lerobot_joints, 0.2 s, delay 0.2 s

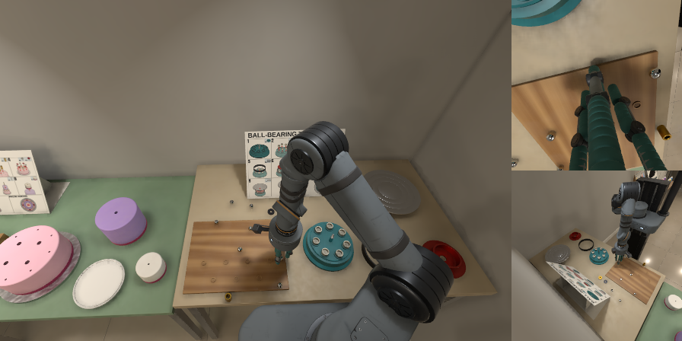R joints 49 -90 51 128 -1 1 101, 379 65 45, 0 0 -100, -87 -50 0, 33. Torso joints 864. Base. Camera 20 167 878, 68 -2 -73, -3 -100 0
{"j1.pos": 49.3, "j2.pos": -89.7, "j3.pos": 51.4, "j4.pos": 128.0, "j5.pos": -0.7, "j6.pos": 0.7, "j7.pos": 100.9, "grip.pos": 26, "t1.pos": 863.8, "forward.pos": 0.0, "left.pos": 0.0, "turn_left.pos": 0.0}

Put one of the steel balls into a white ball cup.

{"j1.pos": 49.5, "j2.pos": -90.0, "j3.pos": 54.7, "j4.pos": 126.7, "j5.pos": 1.4, "j6.pos": -1.9, "j7.pos": 100.0, "grip.pos": 26, "t1.pos": 863.9, "forward.pos": 0.0, "left.pos": 0.2, "turn_left.pos": 0.0}
